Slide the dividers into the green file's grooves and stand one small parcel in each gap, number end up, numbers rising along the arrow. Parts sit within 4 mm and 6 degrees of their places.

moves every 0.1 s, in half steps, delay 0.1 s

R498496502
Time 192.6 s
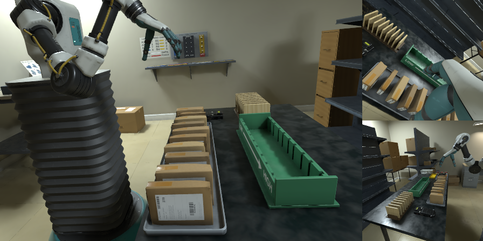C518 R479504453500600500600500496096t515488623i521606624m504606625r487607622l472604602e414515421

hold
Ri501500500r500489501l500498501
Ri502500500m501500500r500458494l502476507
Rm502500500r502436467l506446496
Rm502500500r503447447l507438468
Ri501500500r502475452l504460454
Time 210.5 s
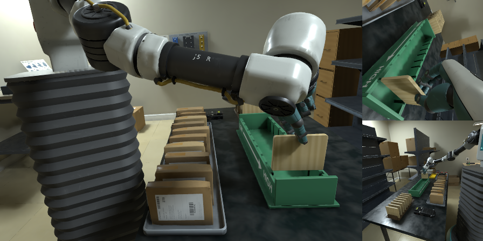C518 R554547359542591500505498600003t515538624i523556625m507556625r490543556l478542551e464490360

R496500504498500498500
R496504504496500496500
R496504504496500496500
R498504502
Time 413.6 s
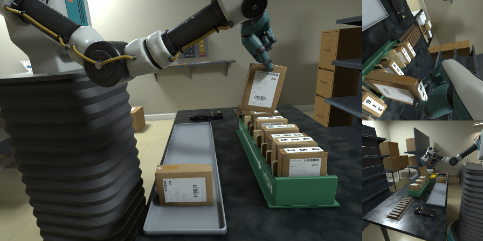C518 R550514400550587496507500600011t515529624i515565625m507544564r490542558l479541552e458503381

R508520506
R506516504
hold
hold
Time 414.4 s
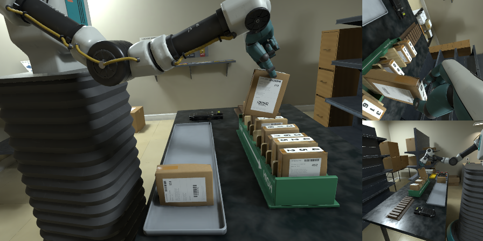C518 R553518401550586496507500600011t515529624i515565625m507544564r490542558l479541552e458503383

R494496502
hold
hold
hold
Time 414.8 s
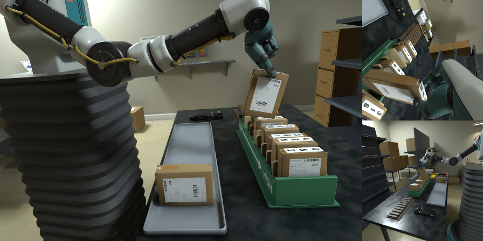C518 R552519401550586496507500600011t515529624i515565625m507544564r490542558l479541552e458503383

R504516502500498488500
R510534502499498476500
R512546502499500476500
R512542500499500480500
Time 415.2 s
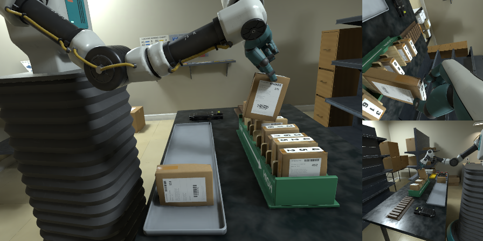C518 R554522401556582497506500600011t515529624i515565625m507544564r490542558l479541552e456506383

R512542502
R512540502
R508522502
R502506502
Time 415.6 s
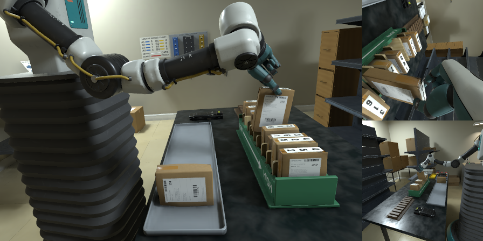C518 R557531401563577497506499600011t515529624i515565625m507544564r490542558l479541552e453509384

hold
hold
R504508502
R510520500
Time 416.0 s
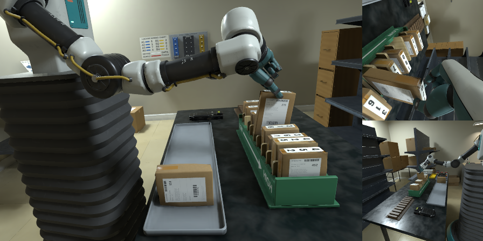C518 R557532401563577497506499600011t515529624i515565625m507544564r490542558l479541552e453509384

R512526500
R510528500
R506532502500500498500
R500536502500500494500
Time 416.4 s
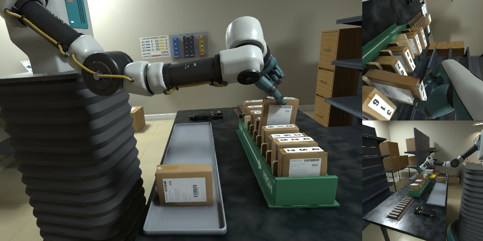C518 R560538401563577497506499600011t515529624i515565625m507544564r490542558l479541552e454508384

R488544506498500486500
R476548505497500480500
R476540505497500482500
R482526503498500488500t500506499i501496499
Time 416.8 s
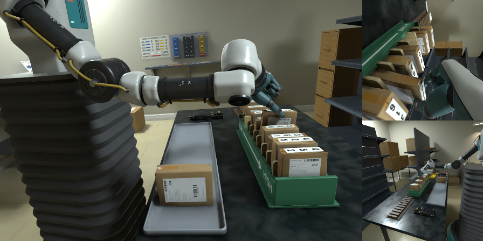C518 R558547401569572496506500600011t515529624i515565625m507544564r490542558l479541552e449513386

R492514502t500502500i500499500
R496506502t500499500i500501500
Rt500496500i500503500
Rt500497500
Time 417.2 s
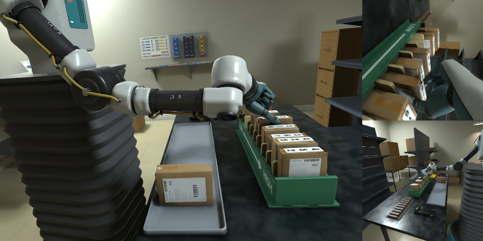C518 R556551401573568496506500600012t515529625i515566625m507544564r490542558l479541552e445517387

R500484502
R496466502t501493500i500505500m500500501r500500501l500500501
R484450496500500498500t501490500i500508500m500499505r500500502l500500503
R468446489m500500506r500497504
